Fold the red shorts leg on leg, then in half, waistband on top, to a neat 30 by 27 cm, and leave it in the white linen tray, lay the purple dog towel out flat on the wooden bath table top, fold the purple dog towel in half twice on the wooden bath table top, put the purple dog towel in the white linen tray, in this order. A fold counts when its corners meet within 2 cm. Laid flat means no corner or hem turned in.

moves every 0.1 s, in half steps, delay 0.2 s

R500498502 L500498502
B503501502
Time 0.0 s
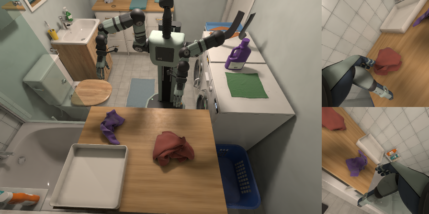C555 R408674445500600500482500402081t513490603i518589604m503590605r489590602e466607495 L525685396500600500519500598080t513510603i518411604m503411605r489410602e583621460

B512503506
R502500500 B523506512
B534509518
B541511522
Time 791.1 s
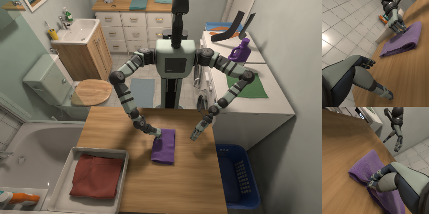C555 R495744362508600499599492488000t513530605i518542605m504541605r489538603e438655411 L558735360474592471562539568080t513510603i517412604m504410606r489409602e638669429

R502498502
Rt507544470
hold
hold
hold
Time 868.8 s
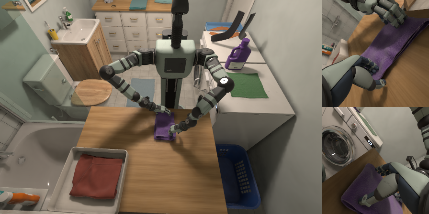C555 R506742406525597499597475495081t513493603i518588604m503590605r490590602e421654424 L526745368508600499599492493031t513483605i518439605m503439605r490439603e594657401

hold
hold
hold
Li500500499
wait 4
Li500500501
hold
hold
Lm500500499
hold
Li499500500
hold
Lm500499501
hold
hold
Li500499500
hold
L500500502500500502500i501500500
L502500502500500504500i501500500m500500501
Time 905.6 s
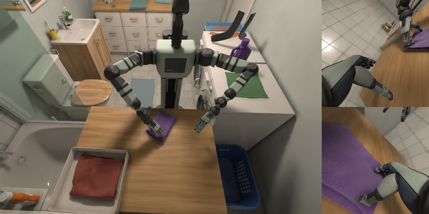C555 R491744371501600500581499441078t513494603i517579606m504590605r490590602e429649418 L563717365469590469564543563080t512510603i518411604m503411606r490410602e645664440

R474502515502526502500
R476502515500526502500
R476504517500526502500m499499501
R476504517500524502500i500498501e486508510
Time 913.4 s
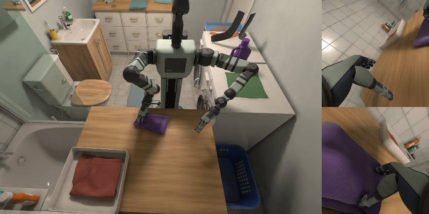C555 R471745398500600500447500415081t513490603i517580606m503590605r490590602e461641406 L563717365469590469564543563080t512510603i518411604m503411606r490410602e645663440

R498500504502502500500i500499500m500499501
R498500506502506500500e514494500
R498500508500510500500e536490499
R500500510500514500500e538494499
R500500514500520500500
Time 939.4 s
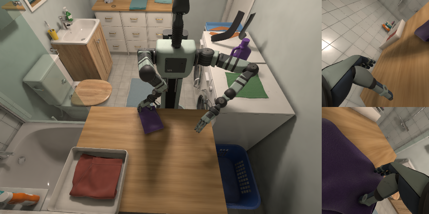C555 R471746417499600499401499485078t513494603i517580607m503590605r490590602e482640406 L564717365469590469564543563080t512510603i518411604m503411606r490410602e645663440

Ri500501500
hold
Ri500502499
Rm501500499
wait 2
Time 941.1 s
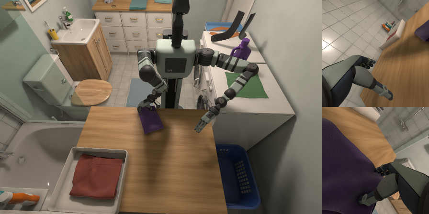C555 R471746417499600499401499486080t514493603i517582606m504590605r490590602e483641406 L563717365469590469564543563080t512510603i518411604m503411606r490410602e645663440

R498502510500510498500t499500500
R498502512500512498500m500499500
R498504512500512500500
R500504510500512500500t499501500
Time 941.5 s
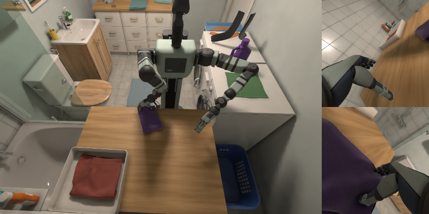C555 R471746418499600499400499492080t514493603i517582606m503590606r490590602e482641406 L564717365469590469564543563080t512510603i518411604m503411606r490410602e645663440

R500502510500512498500
R500502512502512498500m500498500
R498504512502510500500t499500500i500499500
R498504508500508500500
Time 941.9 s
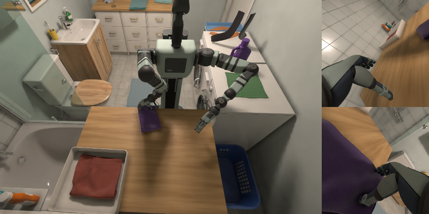C555 R471746420499600500400499502080t514494603i517582606m503590605r490590602e481641406 L563717365469590469564543563080t512510603i518411604m503411606r490410602e645663440

R498502506500506500500m500499500
R498502506500504498500t498501500
hold
Ri500499500
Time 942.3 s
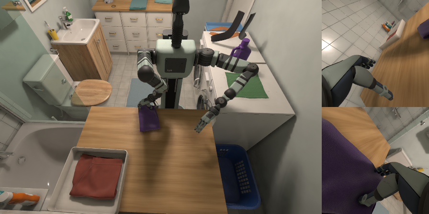C555 R471746421499600500400499506079t514493603i518581606m504589605r490590602e481641406 L564717365469590469564543563080t512510603i518411604m503411606r490410602e645663440

hold
Rm499499500
Ri499498501
hold
Rt500501500
Ri499498500
hold
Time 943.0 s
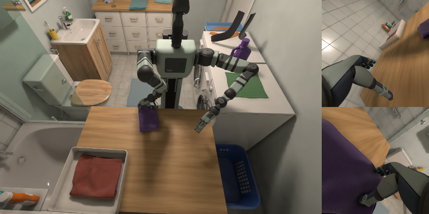C555 R471746421499600500400499506078t513494603i517580606m503589605r490590602e480641406 L564717365469590469564543563080t512510603i518411604m503411606r490410602e645663440

Ri499499500m499500500
Rm500500501
Rm500501500
Rt501500500i500499500
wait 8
Rm501500500
hold
Ri500498500
hold
hold
Ri499498501
Ri499497501
Rm500500501
hold
hold
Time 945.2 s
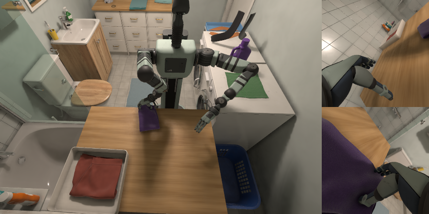C555 R471746421499600500400499506079t513493603i517580606m503589605r490590602e480641406 L563717365469590469564543563080t512510603i518411604m503411606r490410602e645663440

hold
hold
Rm499501499
Ri499498500
hold
Ri500499500m500501500
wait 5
Ri500498501
hold
hold
hold
Ri500499500
Ri500500499
Ri499501500
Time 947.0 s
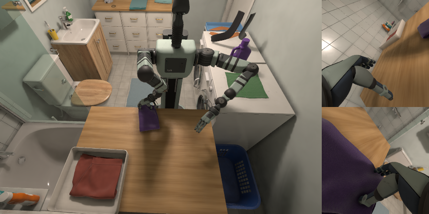C555 R471746421499600500400499506079t513494603i517580607m503590605r490590602e480641406 L564717365469590469564543563080t512510603i518411604m503411606r490410602e645663440

Ri499501500
hold
Ri500501499
Ri500502499
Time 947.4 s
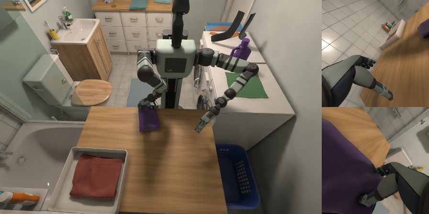C555 R471746421499600500400499506079t513494603i517581607m503590605r490590602e480641406 L564717365469590469564543563080t512510603i518411604m503411606r490410602e645663440

Ri500503499
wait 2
Ri500501500
hold
Ri500499500m500499500
R498502506
R498502508
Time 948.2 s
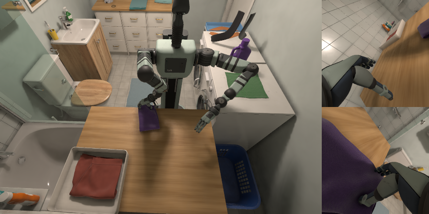C555 R471746421499600500400499506080t513494603i517582606m503590605r490590602e480641406 L563717365469590469564543563080t512510603i518411604m503411606r490410602e645663440

R500504510
R500504512
hold
R498502506i499498501m500499500
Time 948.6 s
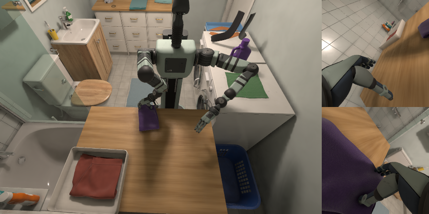C555 R471746423499600500400499506080t514494603i518582606m503590605r490590602e481641406 L563717365469590469564543563080t512510603i518411604m503411606r490410602e645663440

hold
hold
Rt499500500
R498500504
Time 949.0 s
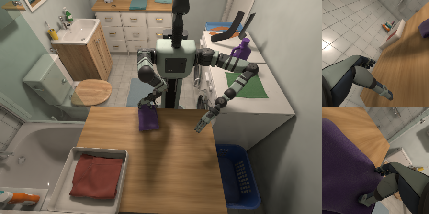C555 R471746423499600500400499506079t514493603i517581606m503590605r490590602e481641406 L563717365469590469564543563080t512510603i518411604m503411606r490410602e645663440

R498490504
R498478504500500500500i500500499
R498468502500496500500i500501499
R498460502500492502500t499497501i500505499e492464512
R494456506500488504500t499496500i500508498e480478507
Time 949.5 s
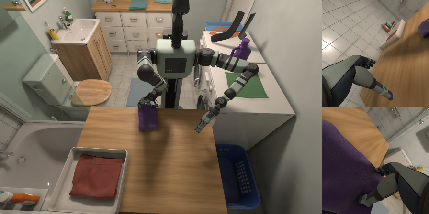C555 R471742423499600500400499506079t514493603i517580606m503589605r490590602e480636407 L563717365469590469564543563080t512510603i518411604m503411606r490410602e645663440

R494462504500484502500e440524490
R494480502m500501500e442538486
R494494500e476520495
Re496506498
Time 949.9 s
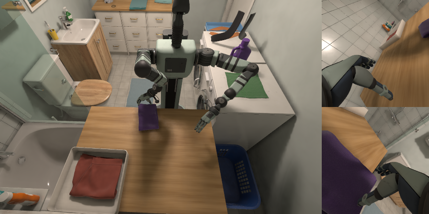C555 R471734424498600500400498496081t513490603i517588604m503589605r490590602e471638407 L564717365469590469564543563080t512510603i518411604m503411606r490410602e645664440

hold
hold
hold
hold
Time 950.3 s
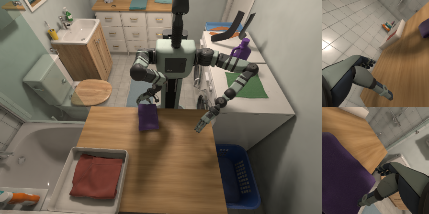C555 R470733424498600500400498496081t513490603i517589604m503590605r490590602e471638406 L563717365469590469564543563080t512510603i518411604m503411606r490410602e645663440

hold
hold
hold
hold
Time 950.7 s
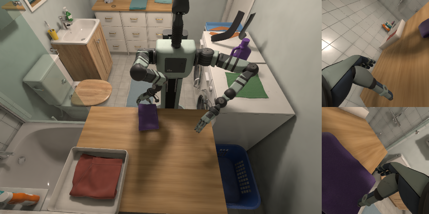C555 R470734424498600500400498496081t513489603i517589604m503590605r490590602e471638406 L563717365469590469564543563080t512510603i518411604m503411606r490410602e645663440

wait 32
R498500498 B499500500
R498500494 B497500500
R498500490 B494500500
R498498488 B492500499
R500498486 B491500499
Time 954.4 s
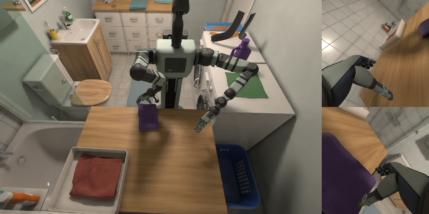C555 R470734423498600500400498496081t513489603i517589604m503590605r490590602e470638408 L563717366469590470564543564080t512510603i518411604m503411606r490410602e645663442

R499500482 B489500500
R497500476 B487500500
R497500474 B486500499
R497500472 B486500499
